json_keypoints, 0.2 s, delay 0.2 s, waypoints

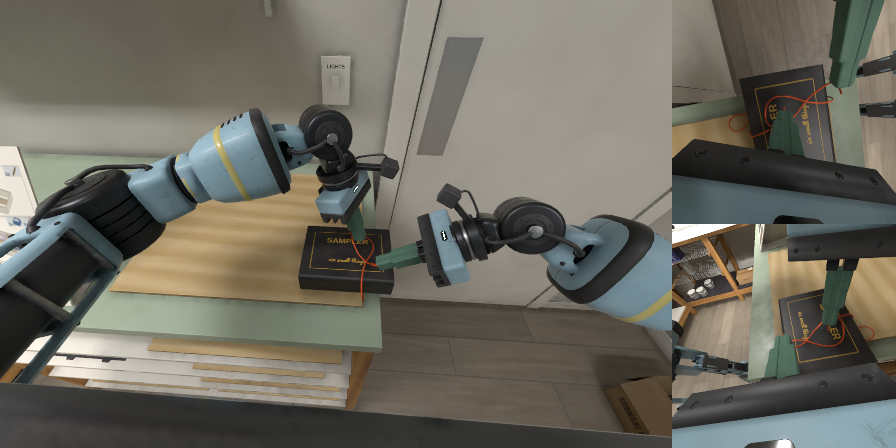R 412 -61 1015, 0 85 -53, 100 0 1, 0. L 486 -18 1001, -13 -31 -94, -92 39 0, 0. Base. Head 4 47. Camera 157 5 1380, 68 5 -73, 7 -100 0
{"right": {"points": [411.6, -163.4, 1078.3, 401.8, -61.5, 1014.9, 421.8, -61.4, 1015.1]}, "left": {"points": [501.7, 19.3, 1114.1, 476.6, -14.0, 1001.1, 495.0, -21.9, 1001.1]}, "base": [0.0, 0.0, 0.000], "head": [0.068, 0.822]}

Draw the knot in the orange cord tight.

{"right": {"points": [406.5, -167.1, 1073.5, 396.5, -68.4, 1005.2, 416.5, -68.3, 1005.4]}, "left": {"points": [491.2, 36.6, 1124.6, 468.9, -7.7, 1014.8, 488.3, -12.7, 1014.7]}, "base": [0.0, 0.2, 0.000]}
